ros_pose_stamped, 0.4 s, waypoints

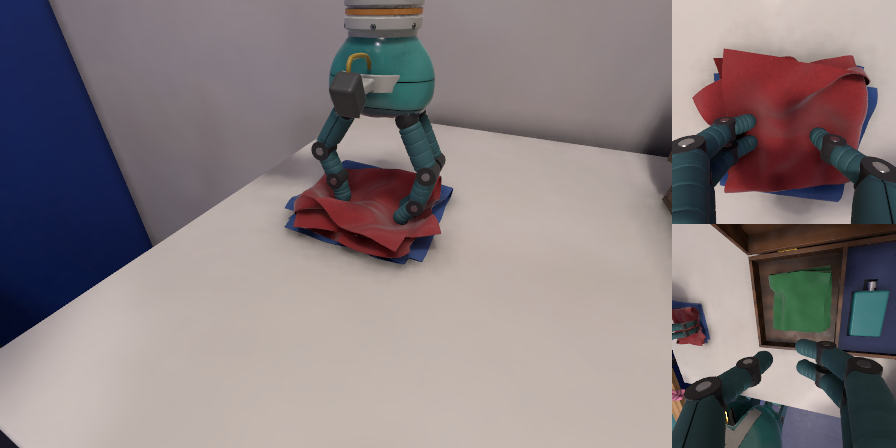R 492 -292 228, 1 30 -95, -1 -95 -30, 22, tips 0 -20 146, 12 19 146, -12 20 147. L 464 130 21, -1 -2 -100, 2 100 -2, 51, tips 0 34 145, 12 -35 147, -12 -34 146. Base. Head 26 35. Camera 187 38 192, 73 36 -58, 44 -90 0
right_pose: {position: {x: 0.4920, y: -0.2921, z: 0.2282}, orientation: {x: -0.988, y: 0.005, z: -0.003, w: 0.152}}
right_gripper: {position: 0.0220}
right_thumb: {thumb_x: 0.0000, thumb_y: -0.0197, thumb_z: 0.1455}
right_index: {index_x: 0.0115, index_y: 0.0191, index_z: 0.1462}
right_middle: {middle_x: -0.0115, middle_y: 0.0197, middle_z: 0.1470}
left_pose: {position: {x: 0.4644, y: 0.1301, z: 0.0209}, orientation: {x: -0.009, y: -1.000, z: 0.009, w: 0.004}}
left_gripper: {position: 0.0511}
left_thumb: {thumb_x: 0.0000, thumb_y: 0.0339, thumb_z: 0.1455}
left_index: {index_x: 0.0115, index_y: -0.0348, index_z: 0.1469}
left_middle: {middle_x: -0.0115, middle_y: -0.0338, middle_z: 0.1465}
base: {forward: 0.0000, left: 0.0000, turn_left: 0.000}
head: {pan: 0.451, tilt: 0.618}

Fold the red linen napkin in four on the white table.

right_pose: {position: {x: 0.4922, y: -0.2920, z: 0.2285}, orientation: {x: -0.988, y: 0.005, z: -0.003, w: 0.152}}
right_gripper: {position: 0.0219}
right_thumb: {thumb_x: 0.0000, thumb_y: -0.0196, thumb_z: 0.1456}
right_index: {index_x: 0.0115, index_y: 0.0187, index_z: 0.1460}
right_middle: {middle_x: -0.0115, middle_y: 0.0200, middle_z: 0.1470}
left_pose: {position: {x: 0.4640, y: 0.1483, z: 0.0195}, orientation: {x: -0.008, y: -1.000, z: 0.007, w: 0.004}}
left_gripper: {position: 0.0516}
left_thumb: {thumb_x: 0.0000, thumb_y: 0.0349, thumb_z: 0.1455}
left_index: {index_x: 0.0115, index_y: -0.0333, index_z: 0.1469}
base: {forward: -0.0001, left: 0.0000, turn_left: 0.000}
